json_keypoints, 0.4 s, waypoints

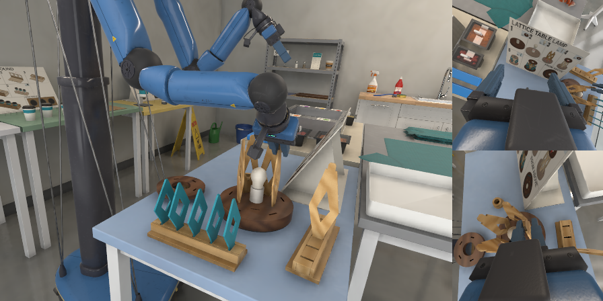R 597 -203 203, 19 69 -70, 97 -26 1, 18. L 582 200 435, 65 -2 -76, -3 -100 0, 94. Camera 580 -894 409, -17 94 -31, 98 20 7
{"right": {"points": [573.8, -286.5, 286.1, 578.5, -198.5, 202.5, 614.8, -208.2, 202.7]}, "left": {"points": [503.4, 202.7, 526.2, 580.1, 143.1, 435.5, 583.5, 257.1, 435.2]}}

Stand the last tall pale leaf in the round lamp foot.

{"right": {"points": [560.0, -310.8, 313.8, 582.8, -226.5, 229.5, 616.0, -243.9, 229.4]}, "left": {"points": [502.9, 202.6, 526.4, 579.7, 143.0, 435.9, 582.9, 257.0, 435.3]}}
